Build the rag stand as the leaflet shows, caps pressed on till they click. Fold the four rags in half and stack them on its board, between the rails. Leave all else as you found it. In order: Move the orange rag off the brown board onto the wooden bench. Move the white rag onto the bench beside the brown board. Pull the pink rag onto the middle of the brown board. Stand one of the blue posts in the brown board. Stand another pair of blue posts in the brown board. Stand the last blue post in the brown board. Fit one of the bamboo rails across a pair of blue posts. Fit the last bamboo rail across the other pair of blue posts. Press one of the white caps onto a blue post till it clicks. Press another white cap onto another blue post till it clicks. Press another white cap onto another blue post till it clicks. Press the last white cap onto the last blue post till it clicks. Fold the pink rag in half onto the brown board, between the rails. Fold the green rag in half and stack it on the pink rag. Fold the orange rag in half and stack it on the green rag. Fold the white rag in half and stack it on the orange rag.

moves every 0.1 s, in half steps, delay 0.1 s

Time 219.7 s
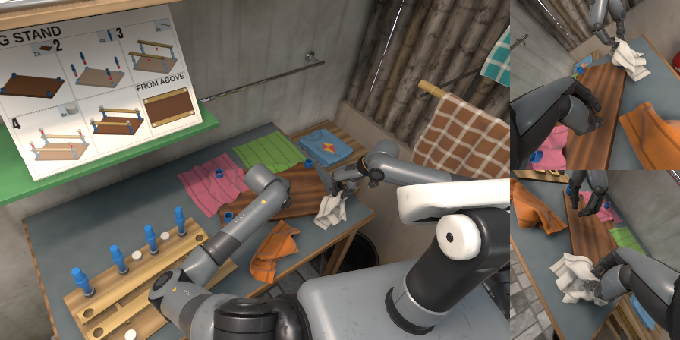C545 R588711432515599492414517548000t519545620i525560623m506551627r487549621e667643366 L533713423500600500444500417010t516466623i525440624m506440624r486440621e469682330

L514500505
L525502512500498500500
L539506518500494502500
L547506523500492502500
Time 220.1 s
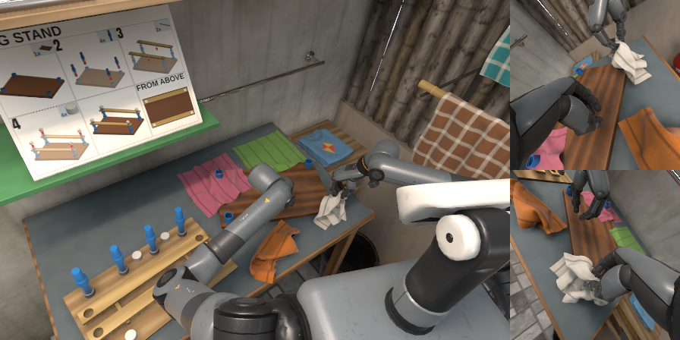C545 R588711432515599492414517548000t519545620i525560623m506551627r487549621e667643366 L537713424500600500445500416010t516466623i525440624m506440624r486440621e471682332

L551506523500492500500
L553506525502492500500
L553508525502492500500
L553508523502492500500
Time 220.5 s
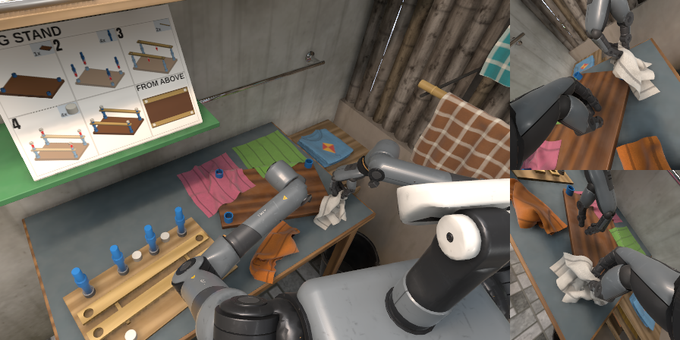C545 R588711432515599492414517548000t519545620i525560623m506551627r487549621e667643366 L549715431500600499451499413010t516466623i525440624m506440624r486440621e482682340

L553512523500494500500
L551516521500494500500
L539522516
L525530510502498500500e515494511
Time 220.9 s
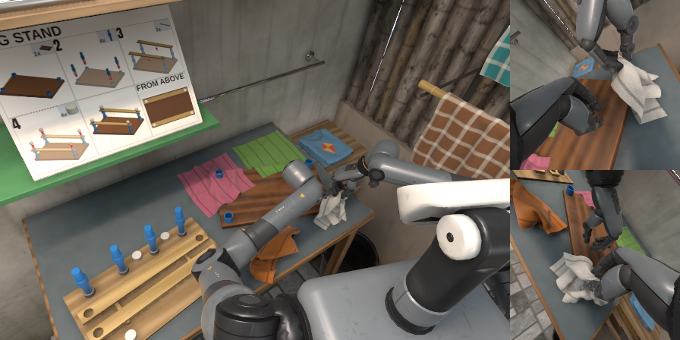C545 R588711432515599492414517548000t519545620i525560623m506551627r487549621e667643366 L559718435500600499454499411010t516466623i525440624m506440624r486440621e490681344

L514526505502498500500e500490508
L506520500e496492506
R502498498 L504510498
hold
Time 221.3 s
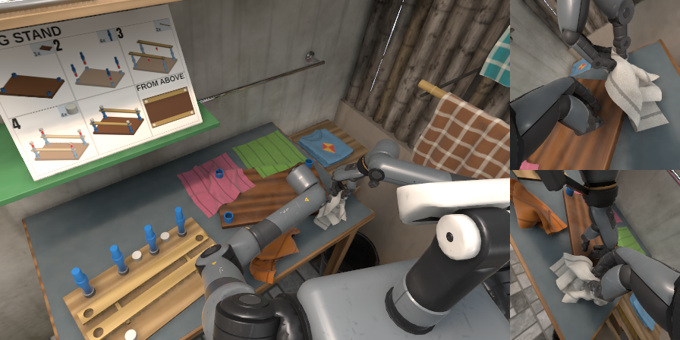C545 R588711432515599492414517548000t519545620i525560623m506551627r487549621e667643366 L561724436499600499455499411010t516466623i525440624m506440624r486440621e492679346

hold
hold
L500500498
hold
hold
hold
L502500498
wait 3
L500502498
L500506498
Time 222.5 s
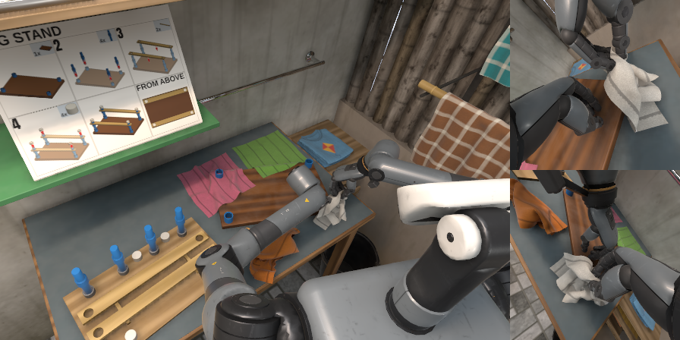C545 R588711432515599492414517548000t519545620i525560623m506551627r487549621e667643366 L562724436500600500455500411010t516466623i525440624m506440624r486440621e492679346

L500510498
L500516500
L500522500
L500528500m500499500
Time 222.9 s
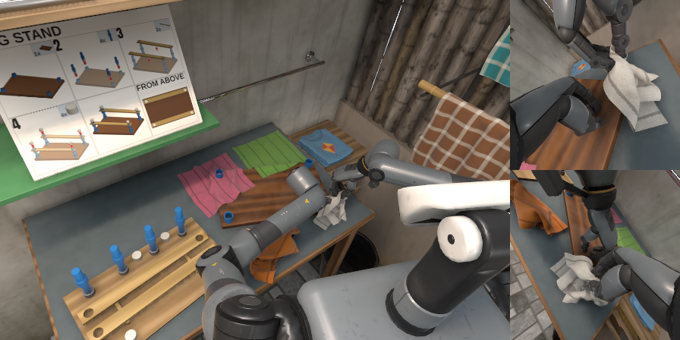C545 R588711431515599492414517548000t519545620i525560623m506551627r487549621e667643366 L562724436500600500455500411010t516466623i525440624m506440624r486440621e492679346

L500530500t501496499i500501500m500501500
L498532500t502492498i500504499
L498534500t502487496i500506498m500503499
R506500504
L500536500
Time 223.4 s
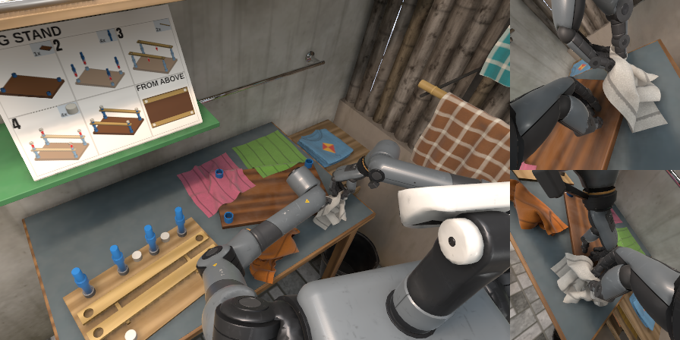C545 R588710431515599492414517548000t519545620i525560623m506551627r487549621e667643366 L562724436500600500455500411009t516466623i525441624m506441624r486440621e493679346

Lt503489498
hold
Lt503490498
R503504508 Lt502503501i500494502m500497501
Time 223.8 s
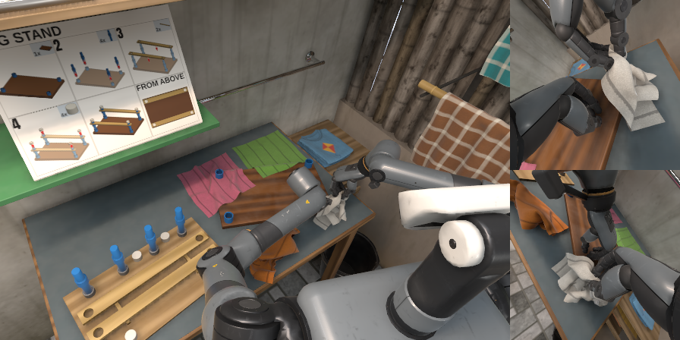C545 R588710431515599492414517548000t519545620i525560623m506551627r487549621e667643366 L562724435499600500455500411003t515464622i524446622m506442623r486440621e493679346

Lt503503501
Lt504503502m500498501
L496536502t504502502i500498501
R502502506 Li500498501
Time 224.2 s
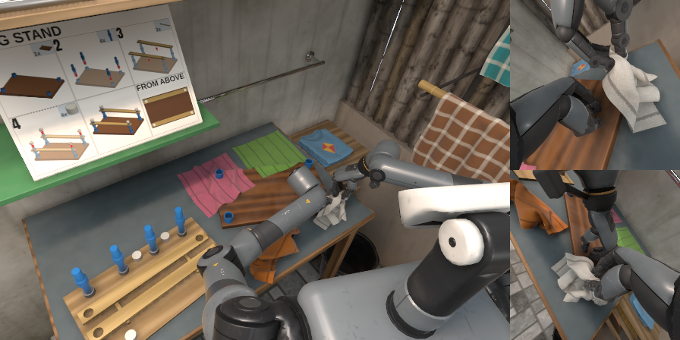C545 R588710431515599492414517548000t519545620i525560623m506551627r487549621e667643366 L562724436499600500455500411010t515467623i525441624m506440624r486440621e493679346

R502500504 Lt505501501
R506498504
R508498504
R508498502
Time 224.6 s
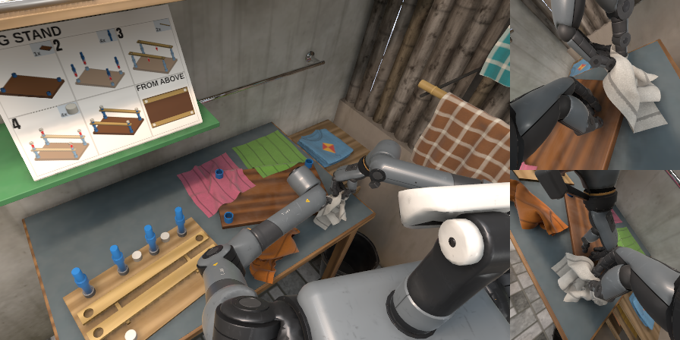C545 R589710431515599492414517548000t519546620i525560623m506551627r487549621e668643366 L562724436500600500455500411011t516467624i525440625m506440624r486440621e493679347

R508498502 Lt505501501
R506498504
Lt505500501
hold
